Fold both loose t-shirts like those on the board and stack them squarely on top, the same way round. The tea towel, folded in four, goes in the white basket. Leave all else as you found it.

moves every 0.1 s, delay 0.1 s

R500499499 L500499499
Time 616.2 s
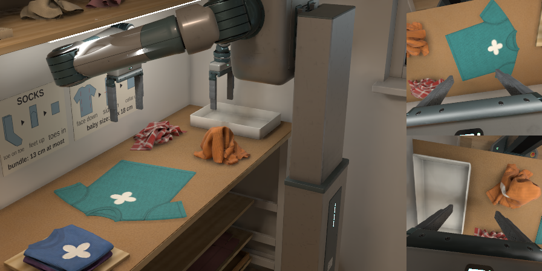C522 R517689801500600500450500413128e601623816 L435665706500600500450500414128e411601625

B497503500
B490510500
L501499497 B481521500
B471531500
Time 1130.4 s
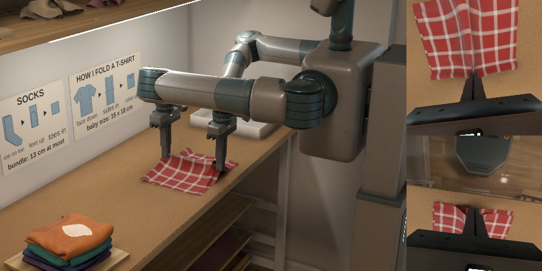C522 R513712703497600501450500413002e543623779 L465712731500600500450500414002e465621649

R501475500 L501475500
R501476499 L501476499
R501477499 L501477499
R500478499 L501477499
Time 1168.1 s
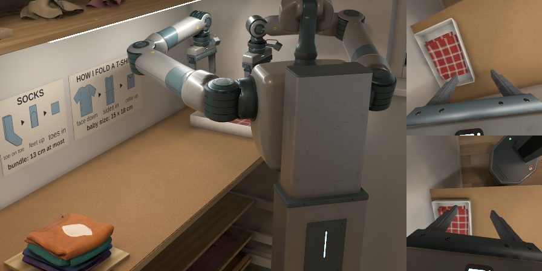C522 R551674780505600508436509424099e632606779 L499674810504600508436509423099e448625737

done
